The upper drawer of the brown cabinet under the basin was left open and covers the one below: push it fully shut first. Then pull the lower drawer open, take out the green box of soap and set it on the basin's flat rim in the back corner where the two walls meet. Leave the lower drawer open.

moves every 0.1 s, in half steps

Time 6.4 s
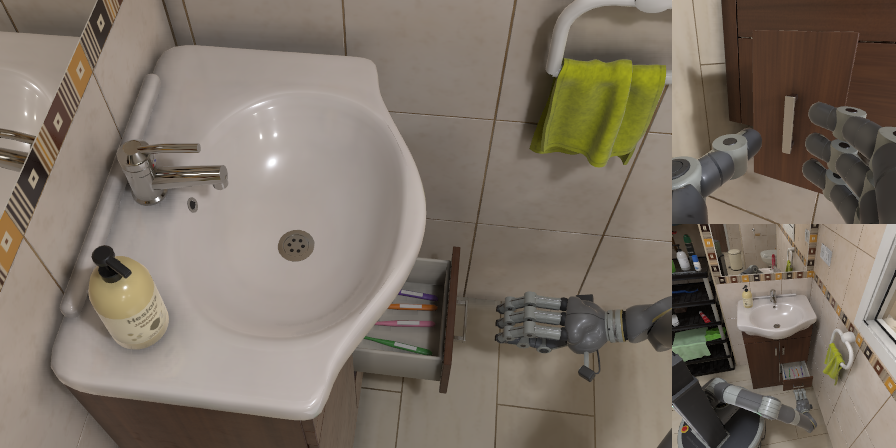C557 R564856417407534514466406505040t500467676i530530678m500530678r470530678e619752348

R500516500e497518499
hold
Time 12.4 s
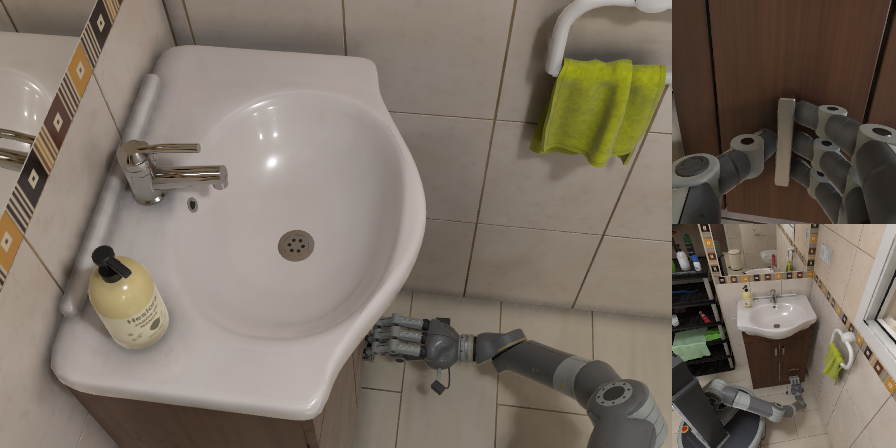C557 R500898432402511515489401501010t500482676i530516679m500515679r470515679e598819360

Rt500507497i500496498m500496498r500496498
Rt500515493i500493496m500492496r500492496
Rt500520490i500489495m500489495r500489495
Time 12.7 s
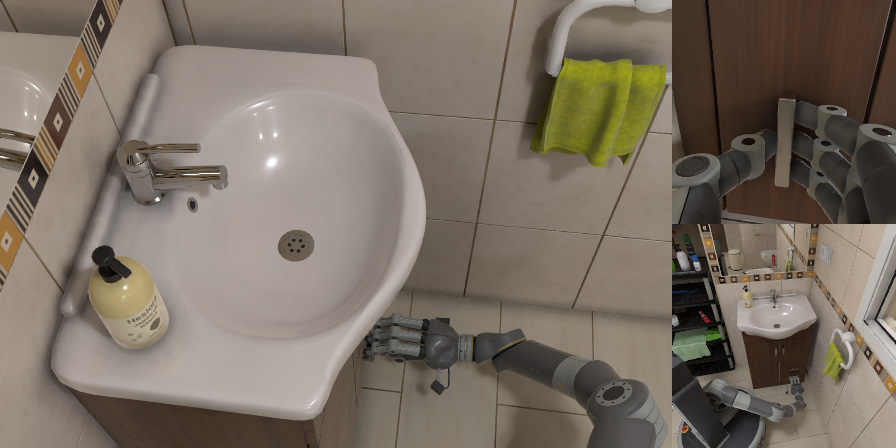C557 R499898432402511515489401501007t500484675i530515677m500514678r470514678e598819360

Ri500490496
hold
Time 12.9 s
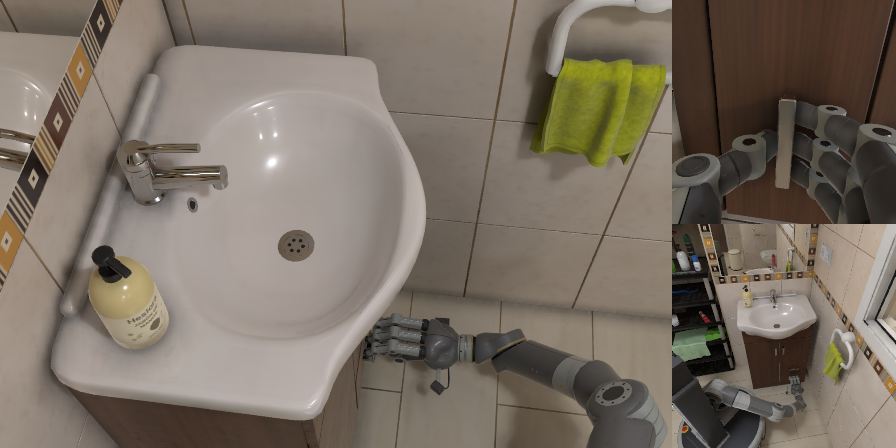C557 R499898432402511515489401501006t500485675i530514677m500514677r470514677e598819360

R504498499t500518492i500490497
R514498497
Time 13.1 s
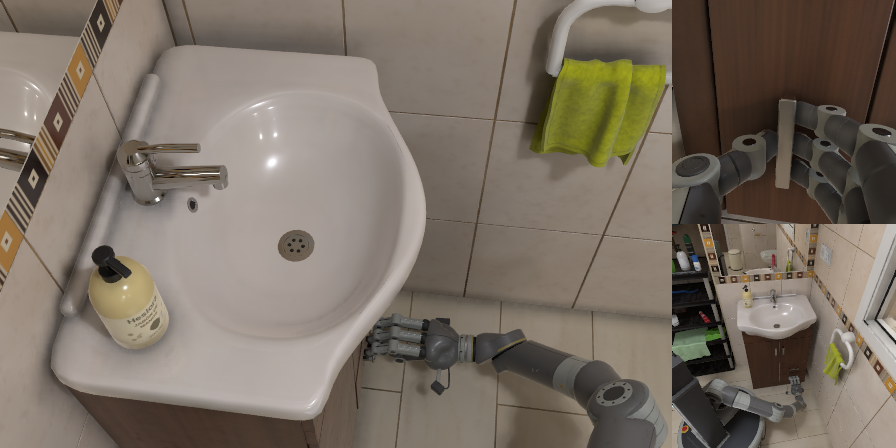C557 R500898431402511515489401501006t500485675i530514677m500513677r470514677e598819360

R527498497
R542498494
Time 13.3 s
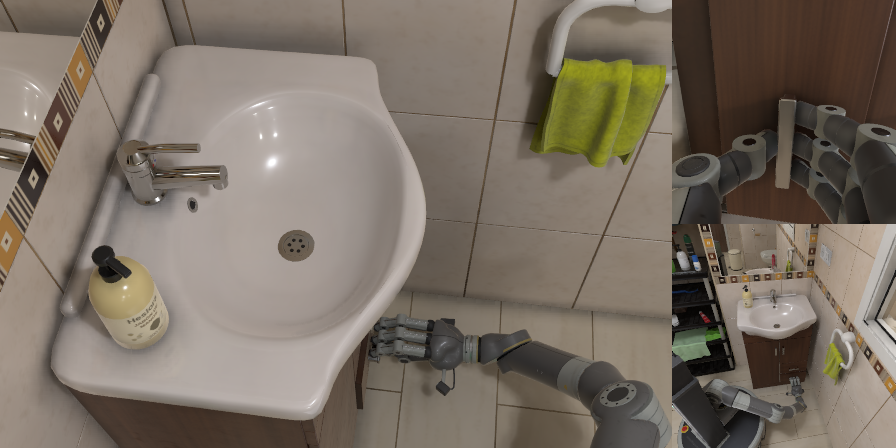C557 R503898431402511515489401501006t500485675i530514678m500513677r470514677e599819360

R559498493
R577498489e543504471
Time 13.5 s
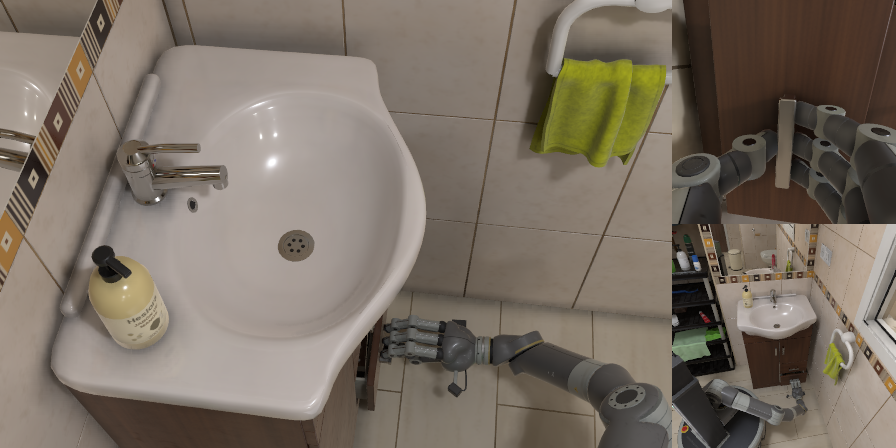C557 R510898430402511515489401501006t500485675i530514678m500513677r470514677e602818358

R589498487e547506465
R595498487e541498471
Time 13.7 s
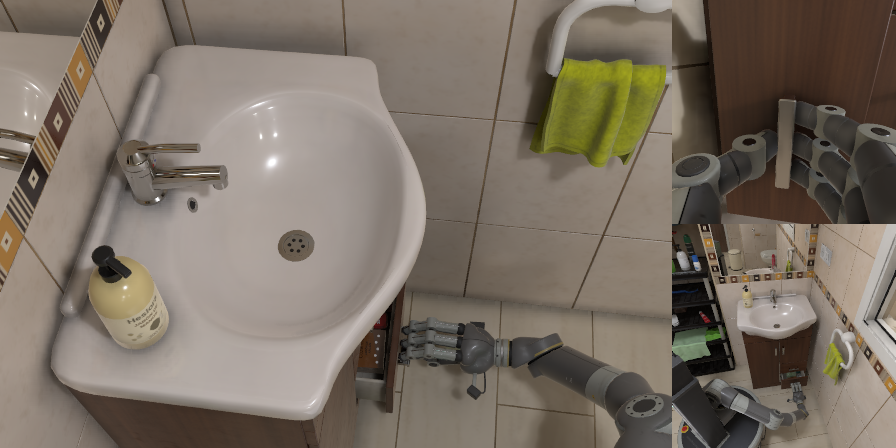C557 R520898428402511515489401501006t500485675i530514678m500513677r470514677e607819354

R595498487e533494478
R593498488
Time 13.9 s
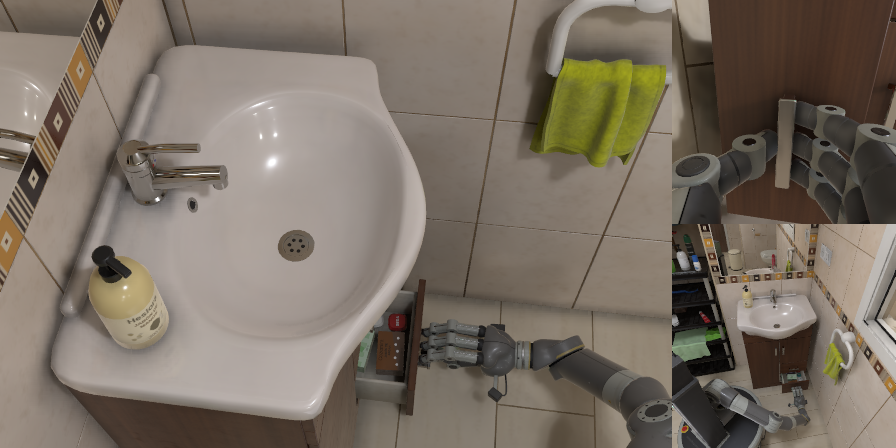C557 R531898427402511515489401501006t500485675i530514678m500513677r470514677e611818351

R591498489
R583498489
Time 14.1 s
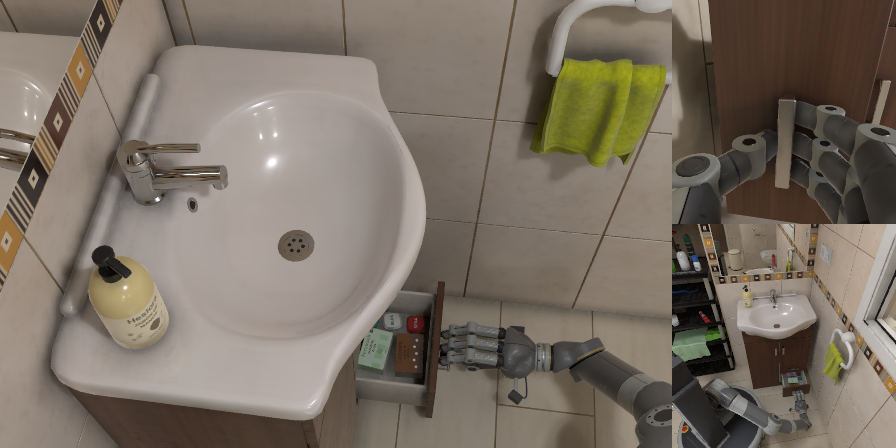C557 R540898425402511515489401501006t500485675i530513678m500513677r470514677e614818349

R569498492
R551498494e516512480
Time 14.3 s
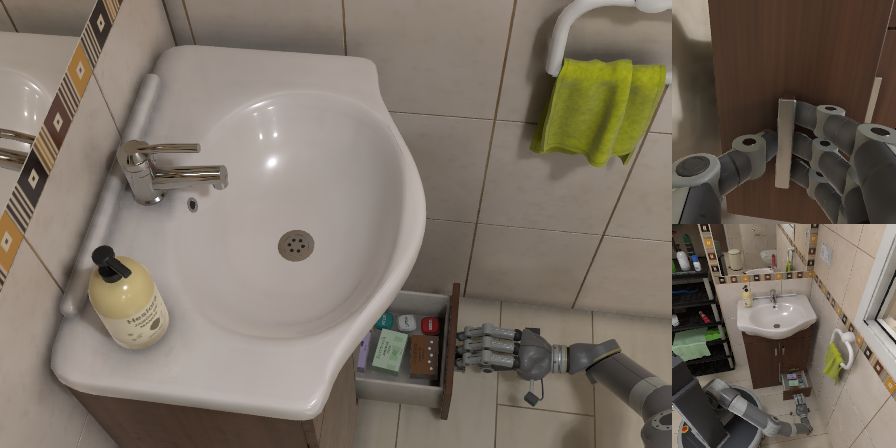C557 R547898424402511515489401501006t500485675i530513678m500513677r470514677e616818347

R534498495e513514481
R518498498
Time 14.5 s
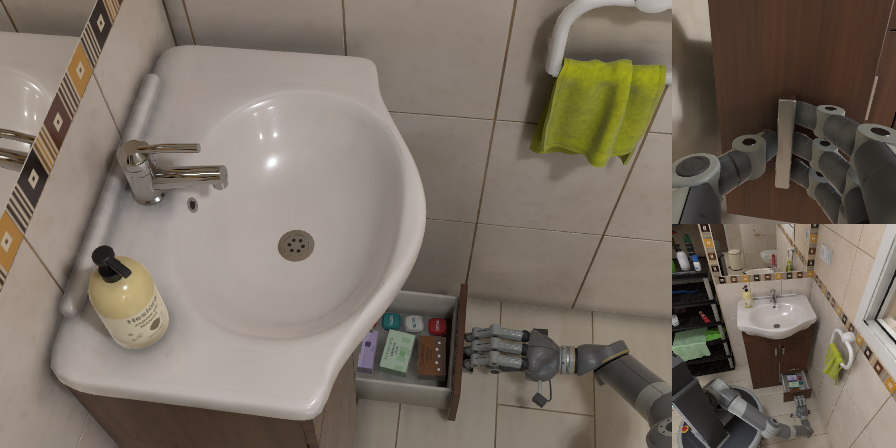C557 R551898424402511515489401501005t500485675i530513678m500513677r470514677e618819345

R506498500
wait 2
R502498499t500509496i500495498m500495498r500495498
R504498499t500499500i500499500m500499500r500499500
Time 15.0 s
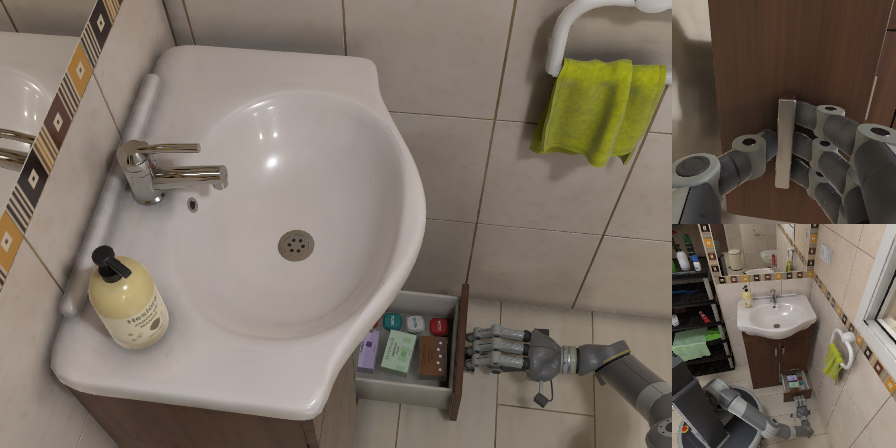C557 R551898424402511515489401501006t500484675i530513678m500513677r470514677e618819345

R506498500t500499500i500502500m500502500r500502500
R508498499t500498500i500503500m500503500r500503500
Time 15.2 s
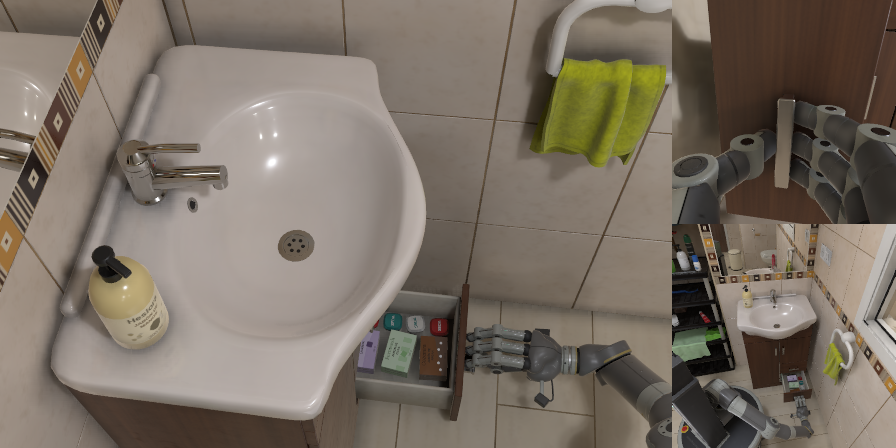C557 R551898424402511515490401501009t500482675i530514678m500514678r470515678e618819345

R520498497499500498500t500497500i500504500m500504500r500504500
R536496494499500496500t500492500i500509500m500509500r500508500
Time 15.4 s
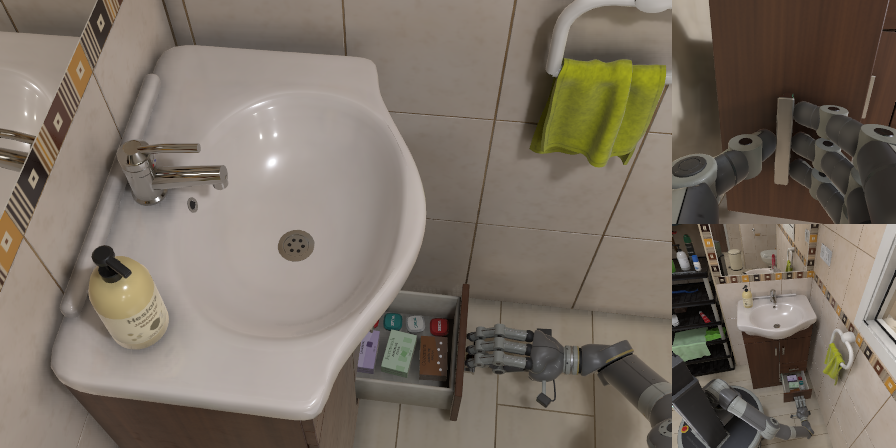C557 R553898424402511515489401502013t500481675i530517678m500517678r470517678e618819345

R550486492504496492500t500482500i500517500m500518500r500517500
R552474493506492487500t500476500i500518500m500519500r500523500
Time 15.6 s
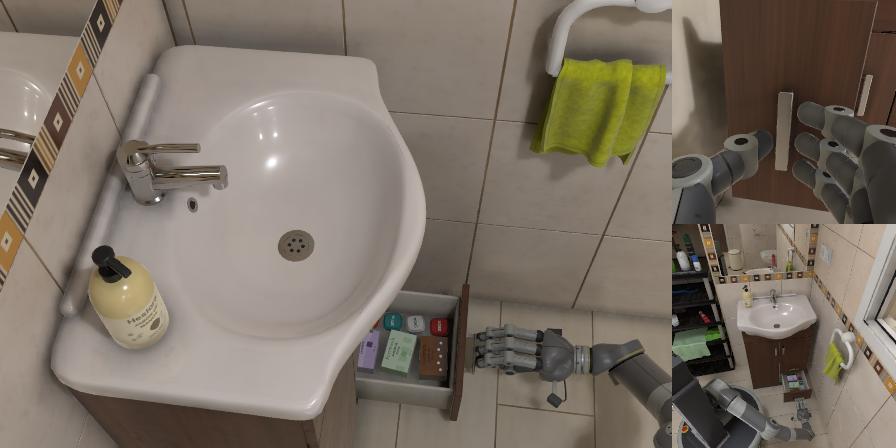C557 R559896423402514514486401500025t500475676i530523678m500523678r470523678e620817344

R534460495511486484500t500472501i500521501m500521501r500525501
R508450497516482480500t500472500i500524501m500524501r500528500e522436508
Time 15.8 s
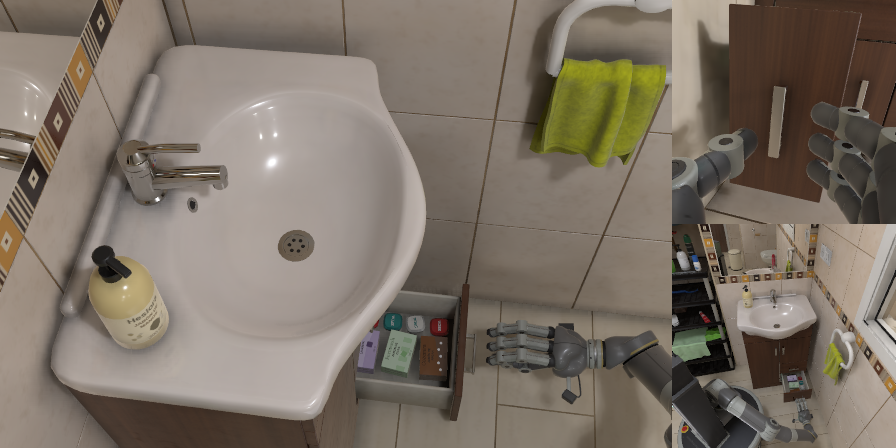C557 R563892422402519510480402496053t500460676i530535678m500536678r470538678e623810344

R494446500520480478500t500477500i500525500m500525500r500522500e520432504
R494444500520478478500e513428506
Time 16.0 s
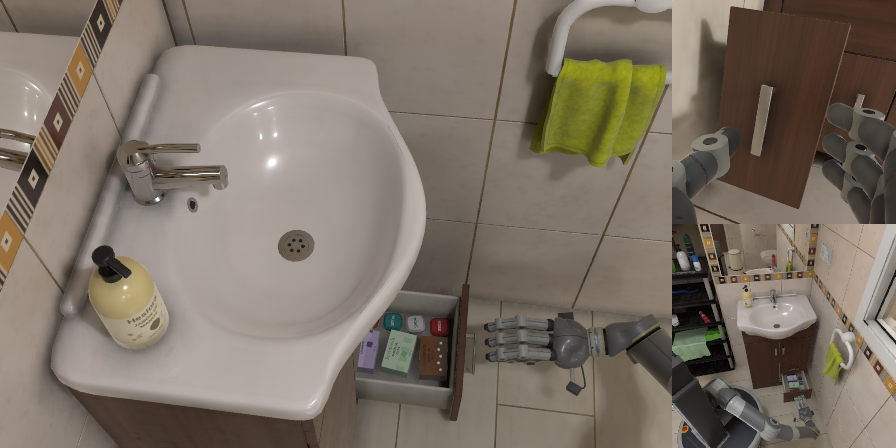C557 R562886422404527505472405486084t500444676i530551679m500551679r470554678e626802344

R496444501518478479500i500510499r500507500e504424511
R496444501518480479500e503426509
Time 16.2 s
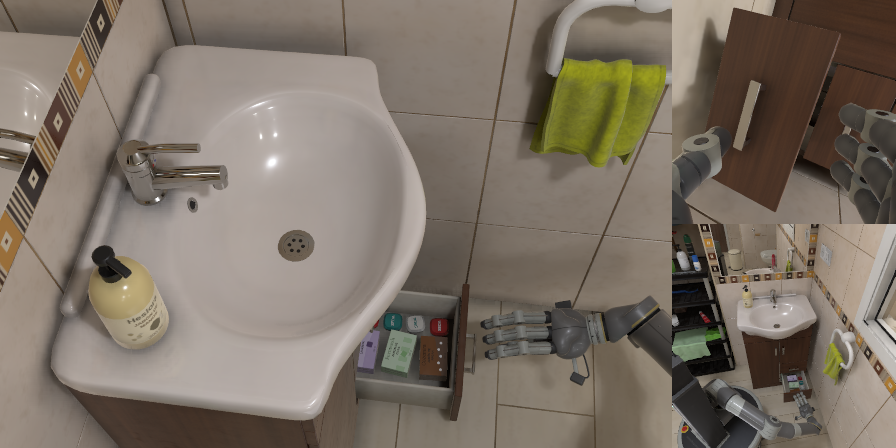C557 R562880422406535499466409477098t500438676i530559678m500560678r470560678e626794345

R492446501520480478500e504432505
R489448499520478477500e502438499
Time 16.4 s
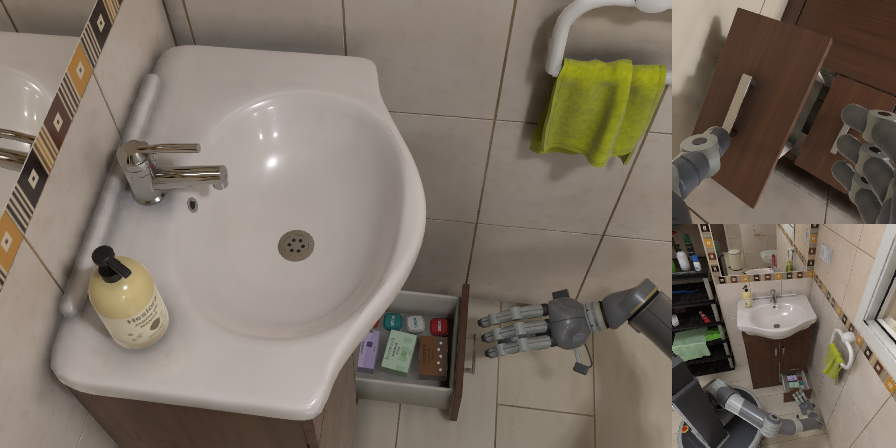C557 R561874422410543496461414467100t500437676i530560678m500561678r470561678e627786345

R485452501518478477500
R482458502518480479500
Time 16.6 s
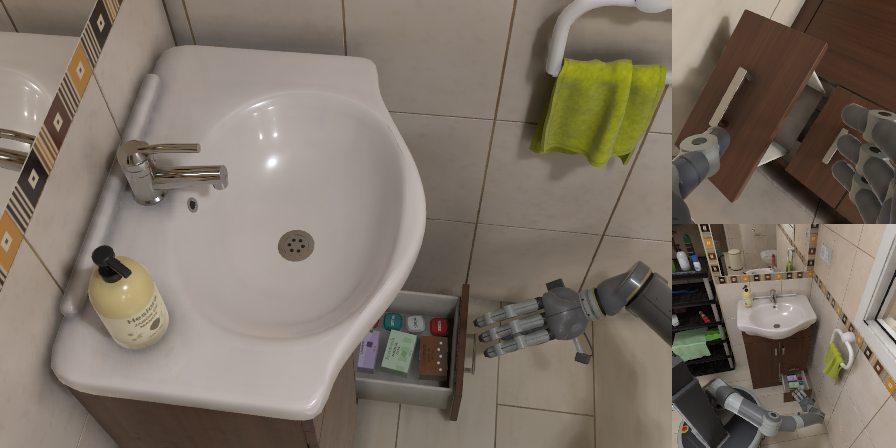C557 R560869422415552492456421458101t500437676i530560678m500561678r470561678e627779346

R473466503518480479500
R468468504518480479500
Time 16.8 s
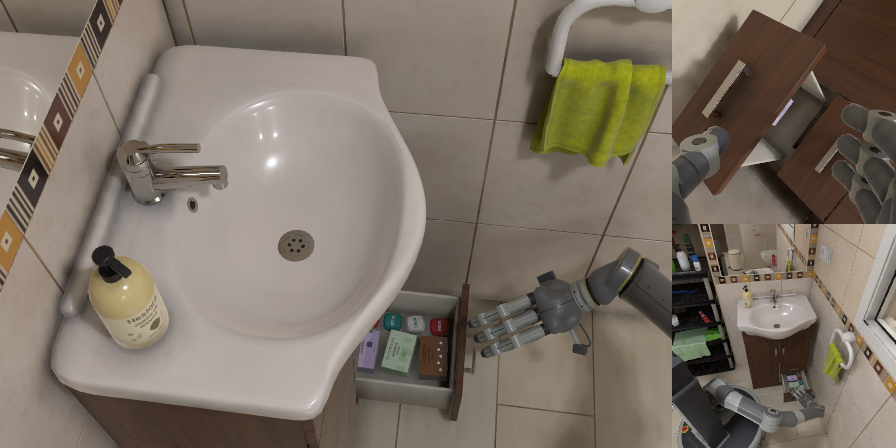C557 R557865422420559489453428449101t500437676i530560678m500561678r470561678e625772347

R461476504520480478500
R455480504520480478500
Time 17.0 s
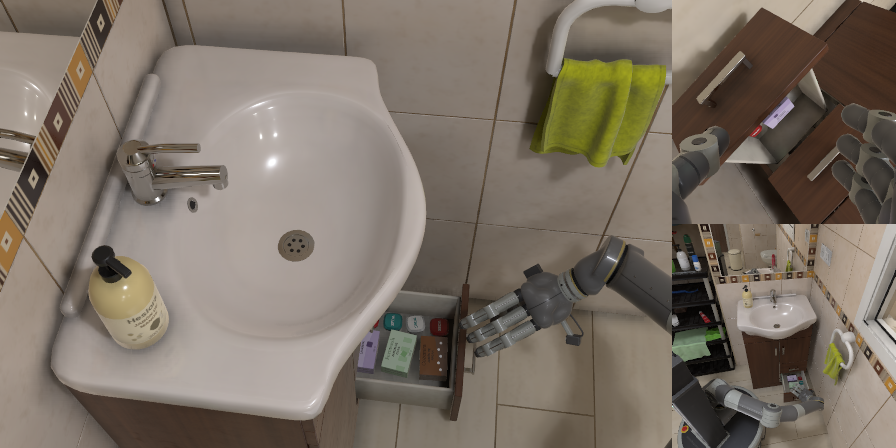C557 R553863422426567488452436440101t500437676i530560678m500561678r470561678e622765348

R449486506518480479500
R449490506518480479500
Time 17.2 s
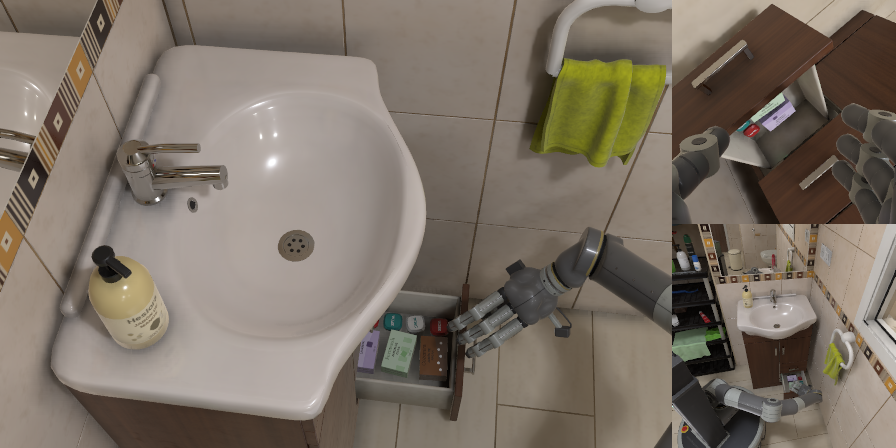C557 R548861423433573488452445431101t500437676i530560678m500561678r470561678e618759351

R447490505520480478500
R447490505520480478500
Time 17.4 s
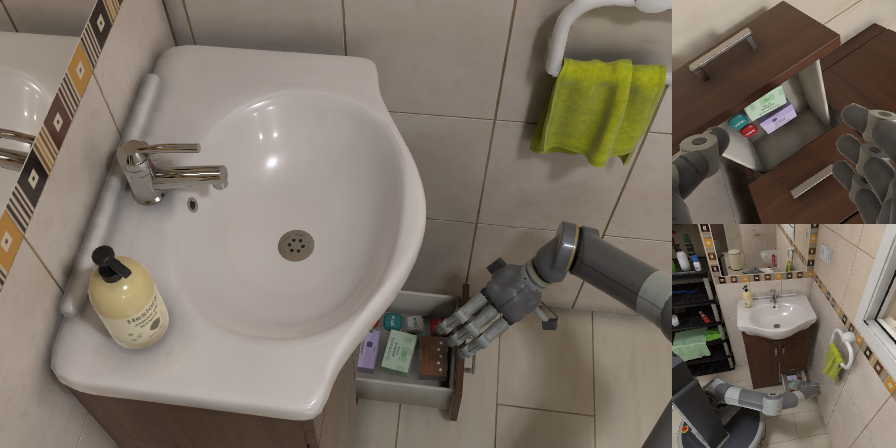C557 R542860424440579489454454424101t500437676i530560678m500561678r470561678e613754353

R449496504520480477500
R449504504520480477500
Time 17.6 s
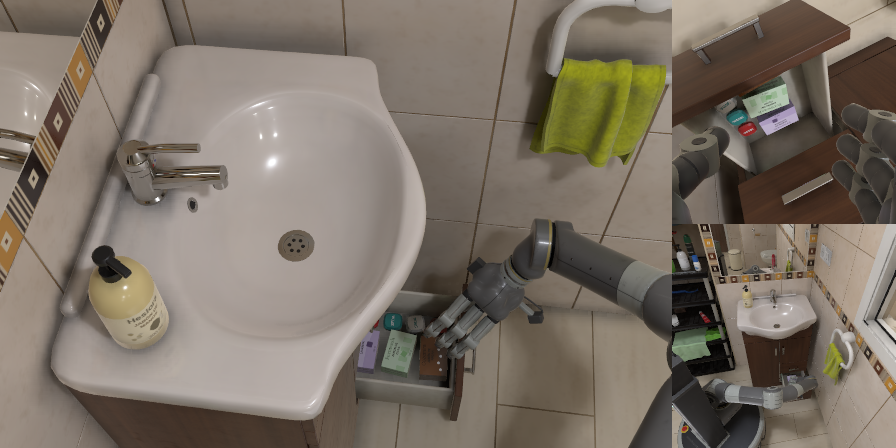C557 R537860425449585490457465417101t500437676i530560678m500561678r470561678e607749355

R451510504518480479500
R454516503518480479500
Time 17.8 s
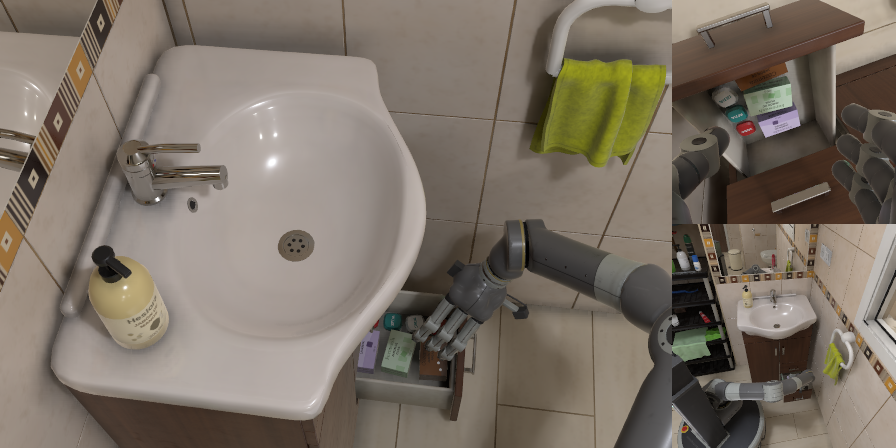C557 R531862425457590493461474412101t500437676i530560678m500561678r470561678e601745358

R456522502520482478500
R458528499520482478500
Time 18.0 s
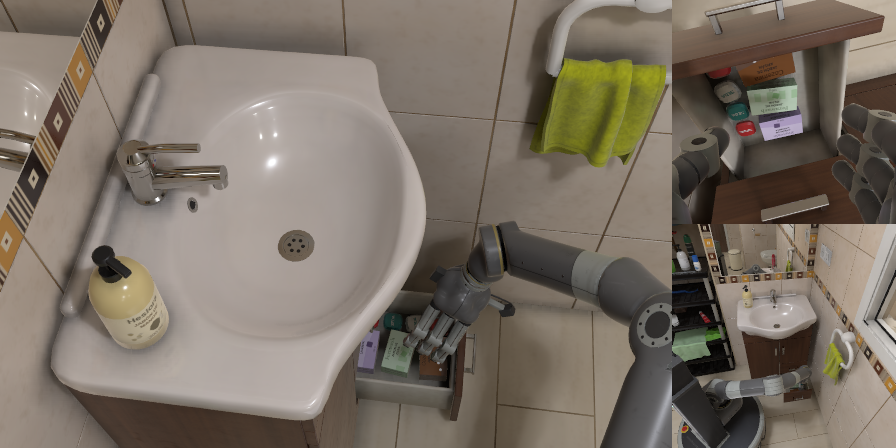C557 R526864426465593497466484407101t500437676i530560678m500561678r470561678e594742360

R460530501518482479500
R465528501519482481500
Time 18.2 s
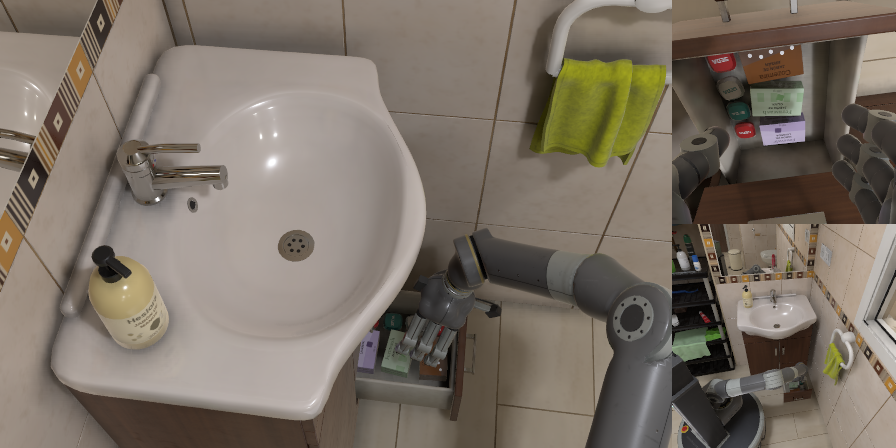C557 R522868426472596501472493404101t500437676i530560678m500561678r470561678e586740363

R474522498514486485500
R483514499509492489500
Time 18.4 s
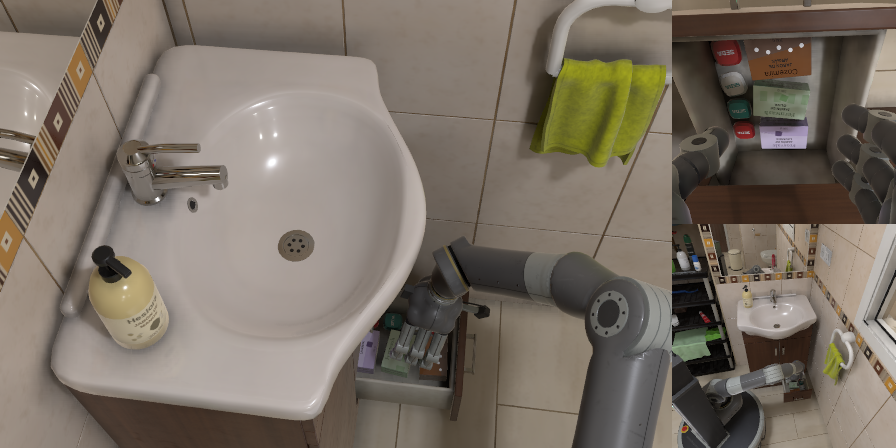C557 R519871426478597505478500403101t500437676i530560678m500561678r470561678e580738364

R492506501506496494500
R496502499
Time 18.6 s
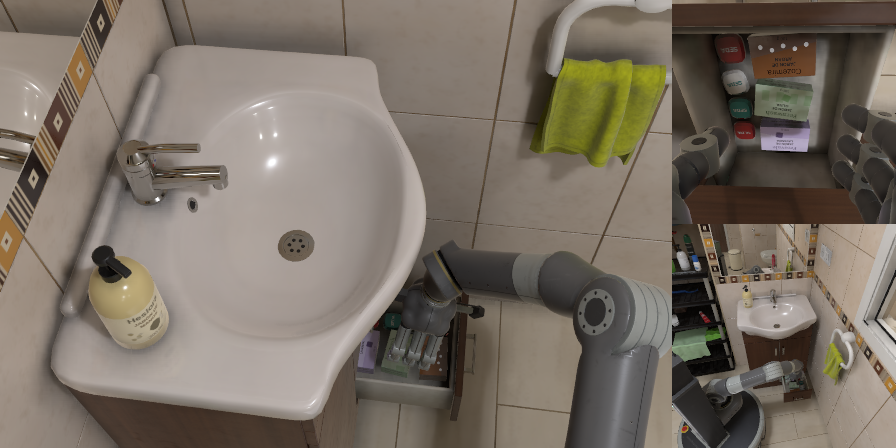C557 R518871426480598507479503402101t500437676i530560678m500561678r470561678e577737364

hold
hold
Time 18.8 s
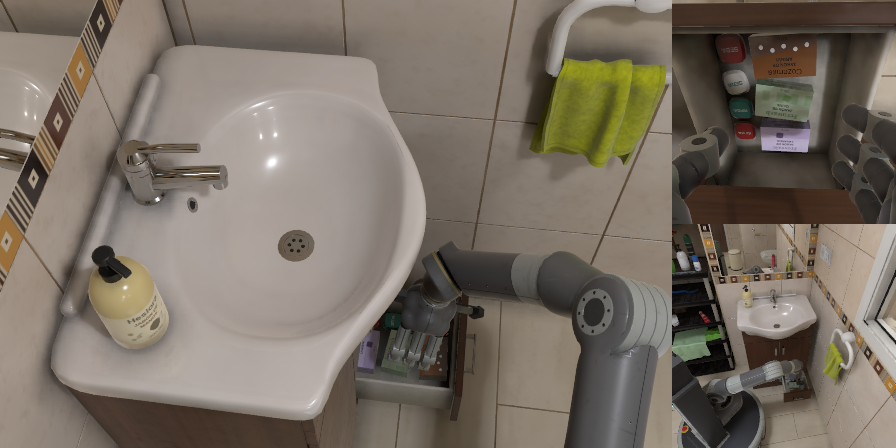C557 R518871426480598507479503402101t500437676i530560678m500561678r470561678e577737364

R496522501500502500500
R493548504500504500500
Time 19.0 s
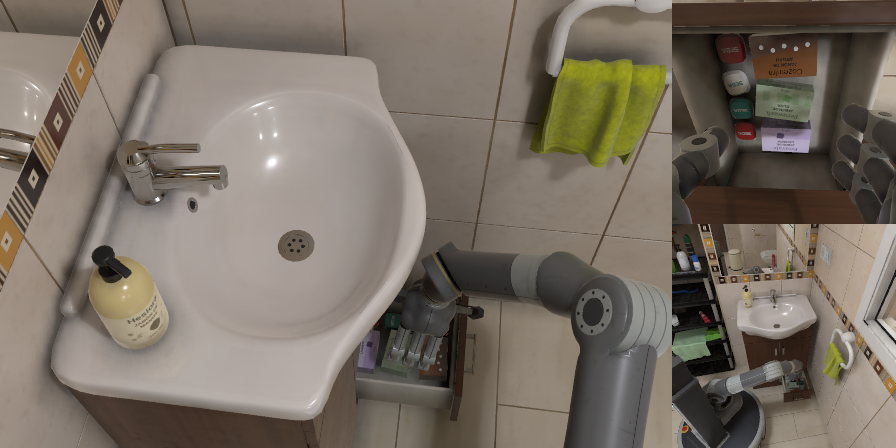C557 R518873426480598507479503402101t500437676i530560678m500561678r470561678e576738365

R487570506498504501500
R486578509500506500500
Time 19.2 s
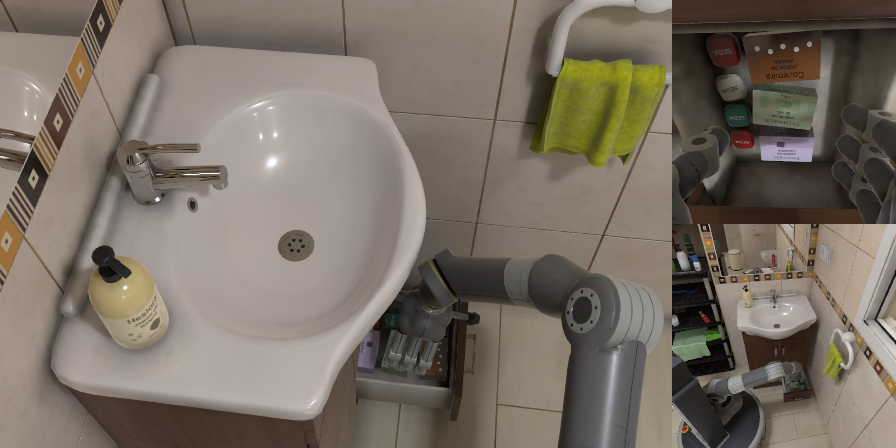C557 R516881427480598507477502403101t500437676i530560678m500561678r470561678e575744368

R487572506
R489558504
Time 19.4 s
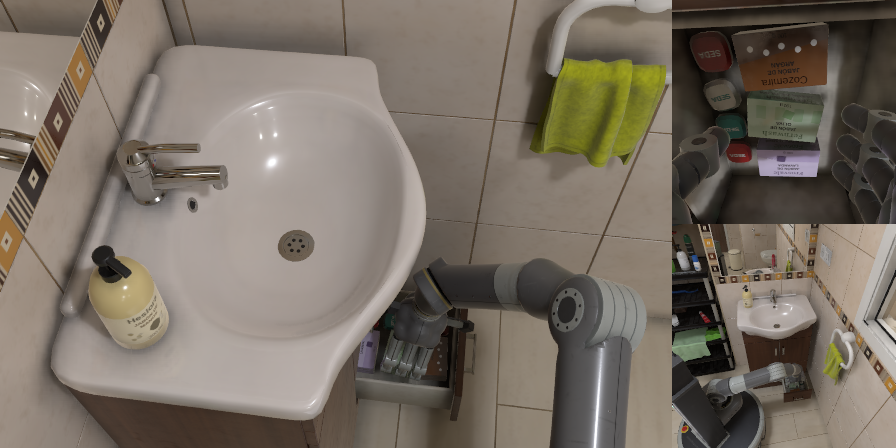C557 R515889428481598507476502403101t500437676i530560678m500561678r470561678e572750371

R492548503
R492544503502502499500
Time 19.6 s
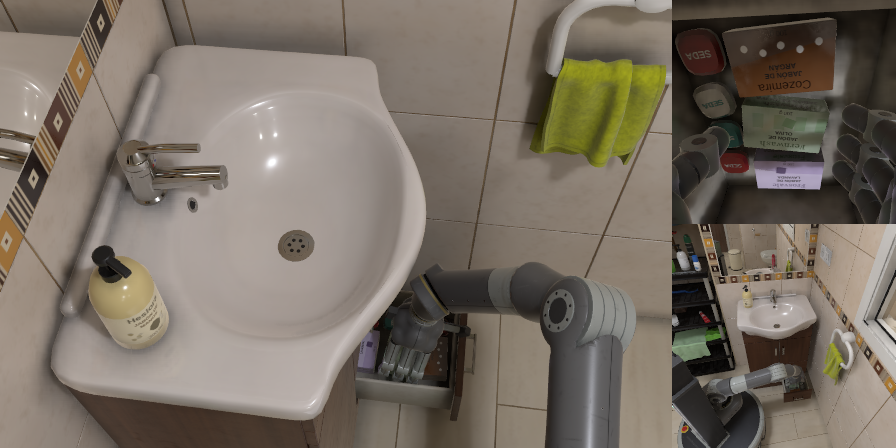C557 R514895428481598507475502403101t500437676i530560678m500561678r470561678e570754373

R492538501
R492532501
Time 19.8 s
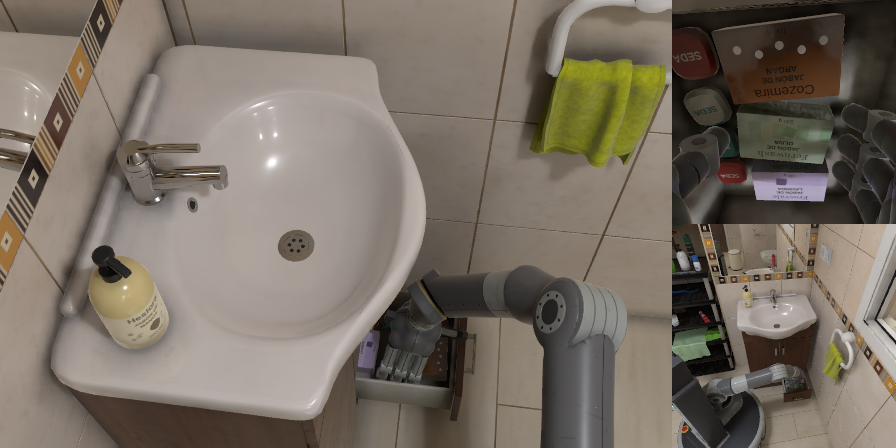C557 R513900428481598508475502403101t500437676i530560678m500561678r470561678e568757374

R496518501
hold
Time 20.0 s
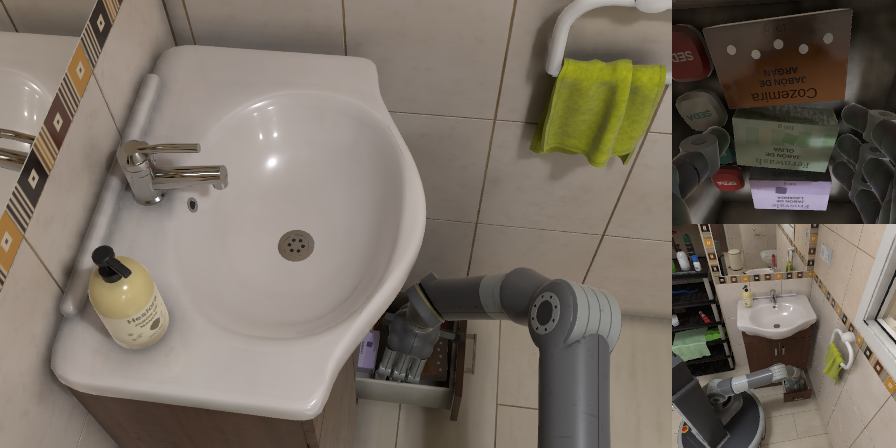C557 R512902428481598508474503403101t500437676i530560678m500561678r470561678e567759375

hold
hold
